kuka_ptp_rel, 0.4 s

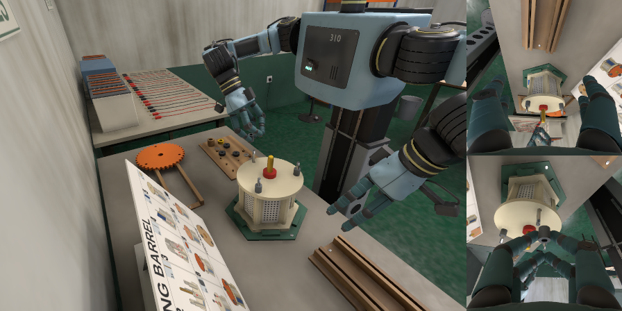R joints 71 32 -76 110 -79 76 41, 348 31 227, -30 47 -83, -84 -54 0, 11, tips 19 -13 131, 19 14 131, -19 7 127, -19 -6 127. L joints 84 120 -94 137 -73 68 28, 283 336 206, 12 -40 -91, 96 28 0, 112, tips 19 66 131, 19 -66 131, -19 -66 131, -19 66 131. Torso joints 736. Base. Camera 648 552 538, -34 -77 -54, -91 41 -1

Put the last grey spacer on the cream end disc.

R: PTP_REL {A1 -1.28, A2 -1.15, A3 -1.02, A4 -1.86, A5 -0.78, A6 -0.60, A7 -2.11}
R: GRIP(0.0)
L: PTP_REL {A1 0.00, A2 0.01, A3 0.01, A4 0.07, A5 -0.03, A6 -0.01, A7 0.06}
